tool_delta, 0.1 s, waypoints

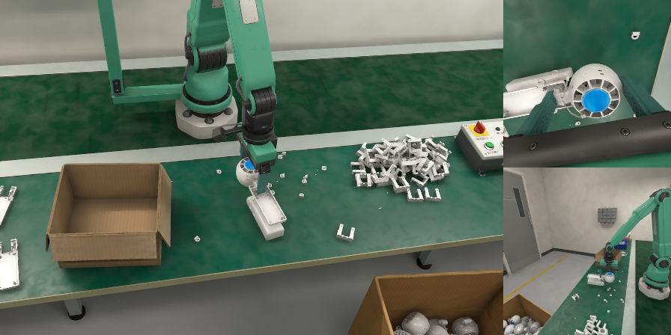R 68 878 811, 0 100 0, -39 0 92, 90. Camera 952, 5 73 69, 100 -7 0

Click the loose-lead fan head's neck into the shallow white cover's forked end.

R516480500500500501490
